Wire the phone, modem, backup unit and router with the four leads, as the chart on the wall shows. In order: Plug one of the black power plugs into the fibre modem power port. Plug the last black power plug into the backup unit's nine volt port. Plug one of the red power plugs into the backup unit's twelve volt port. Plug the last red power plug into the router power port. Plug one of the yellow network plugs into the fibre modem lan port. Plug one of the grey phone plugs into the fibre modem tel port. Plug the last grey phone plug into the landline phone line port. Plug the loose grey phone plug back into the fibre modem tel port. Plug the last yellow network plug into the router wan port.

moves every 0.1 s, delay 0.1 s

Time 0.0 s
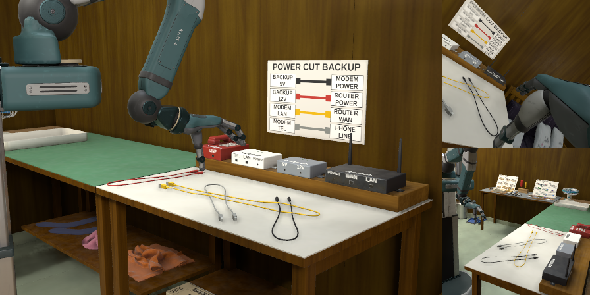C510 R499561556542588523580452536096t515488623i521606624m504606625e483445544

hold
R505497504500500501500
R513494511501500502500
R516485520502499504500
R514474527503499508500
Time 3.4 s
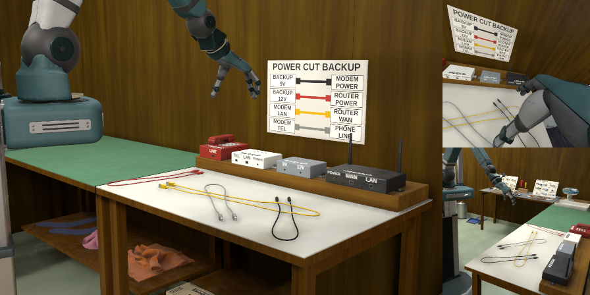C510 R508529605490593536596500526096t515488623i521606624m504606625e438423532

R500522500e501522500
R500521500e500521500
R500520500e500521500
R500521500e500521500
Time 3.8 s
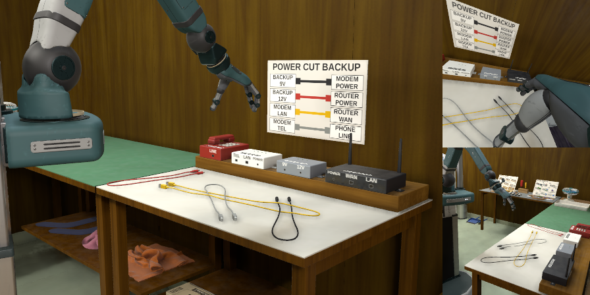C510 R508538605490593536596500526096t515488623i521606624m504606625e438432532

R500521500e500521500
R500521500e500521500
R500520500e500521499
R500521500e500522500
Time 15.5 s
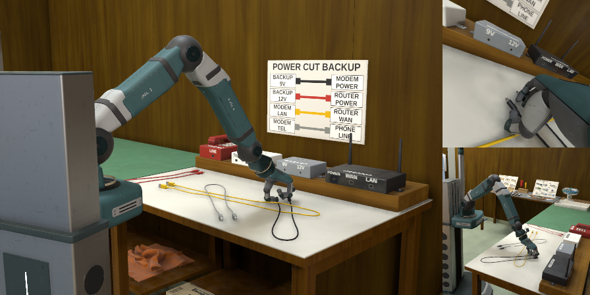C510 R546617642499597525595493531011t517528606i518565607m506543574e476500586

Rt501505500i500498502
Ri500497501
Ri500496501
Rt500502500i500496500
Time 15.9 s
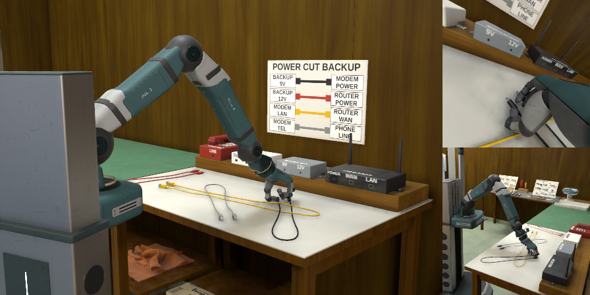C510 R546617642499597525595493531005t518532606i518561607m506543574e476500585

Rt500502500i500496501
Ri500497501
Rt499497501i500498501
Rt499499500i500499499m500500499
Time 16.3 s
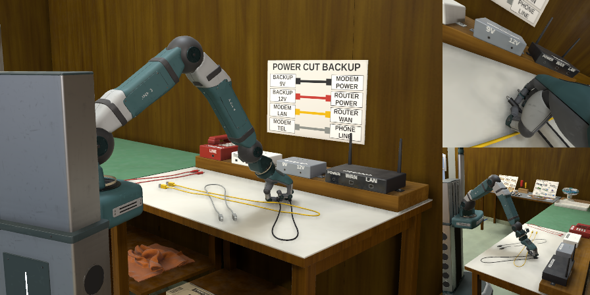C510 R546618642497597525595495530002t518534605i518558608m506543574e476500586

R499503501499499500500m500500497
R499505501494492498500t500501501i500498499
R500506501488485495500m500500497
R500506501485480493500m500500497
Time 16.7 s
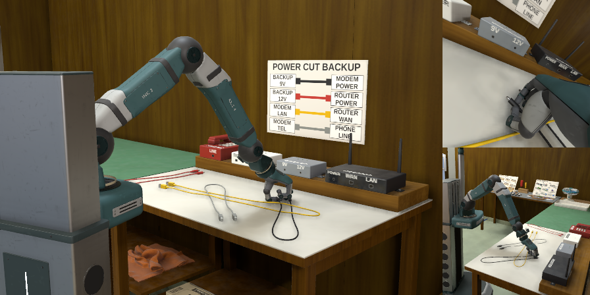C510 R545618642498599516591495541001t518534605i518557607m506543571e476501586

R500507501485480493500
R500507500491487495500
R500507499496495498500m500500499
hold
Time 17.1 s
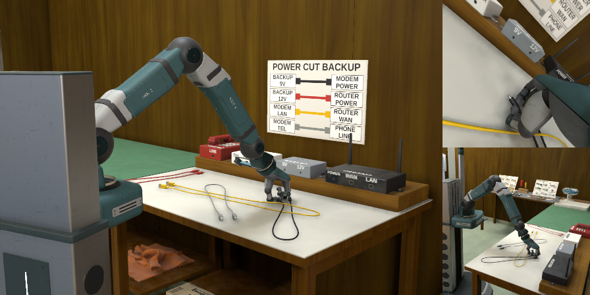C510 R546618642504600503582495558001t519535605i519557607m506543569e476501587

hold
Rt499502500i501497499m500500499
R499507499500501501500t499503500i501496499m500500497
R499507499505508504500i501495499
R499506499511516507500t499503500m500500497
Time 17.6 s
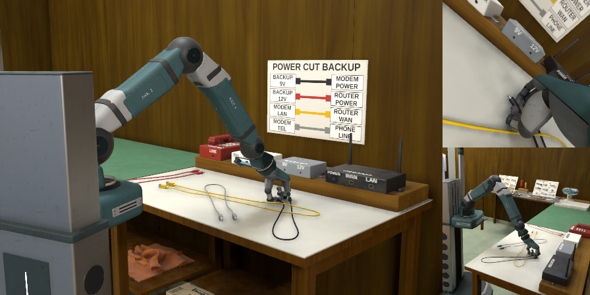C510 R546618642503600504582495556000t519535605i519557607m506544567e476501587

R499505498515521508500m500501498
R499504498516521508500
R499504498516520506500
R499504498517519505500t502502500m500501498
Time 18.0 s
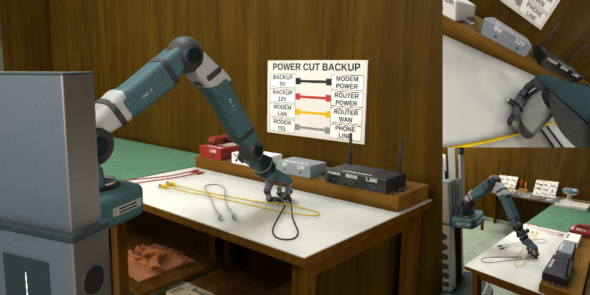C510 R545618642497597525595495530000t517536604i519557607m506544564e476500586

R499504498517517504500
R499504499517516503500
R499504499517515502500
R499504499518513501500
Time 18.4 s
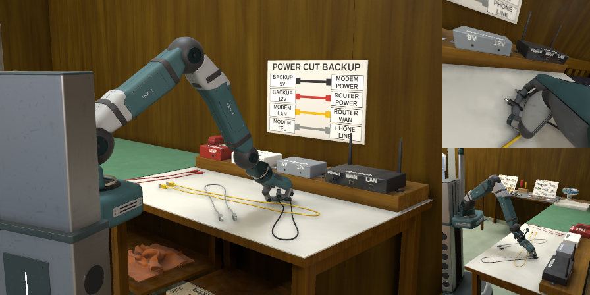C510 R545618643501588548600495506000t518536604i519557608m506545562e477501586

R499504499518512500500
R499504499518511499500
R500504499517509499500
R500503499516508498500
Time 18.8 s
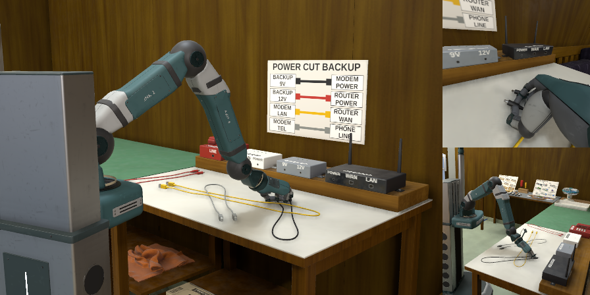C510 R546618643511573567599495488000t519536604i519556608m506545562e479505587

R499503500511505499500
hold
hold
hold
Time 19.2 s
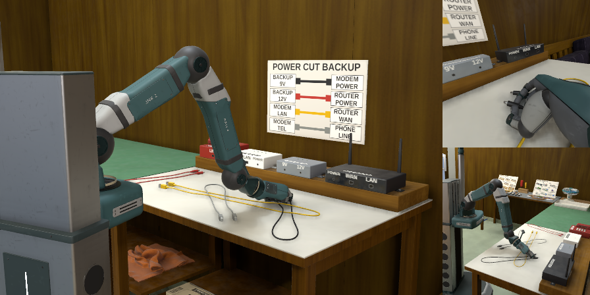C510 R546618644516564575598496482000t519535605i519556608m506545562e480507588

hold
Rt500504499i501494496
R500500500
R500497500t500506499i501492496
R500492500
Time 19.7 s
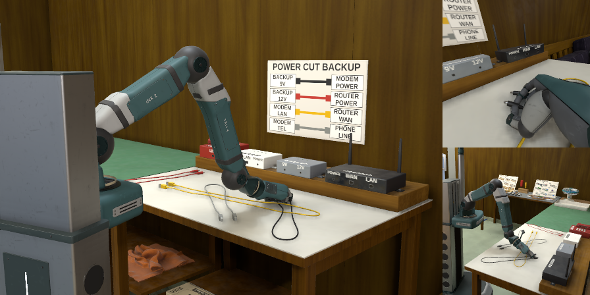C510 R546617644516564575598496482000t518535605i519556607m506545562e480506588

R500485500
R500477500t501504499i501495498
R500472500t501502499i501497498m500500501
R500474500
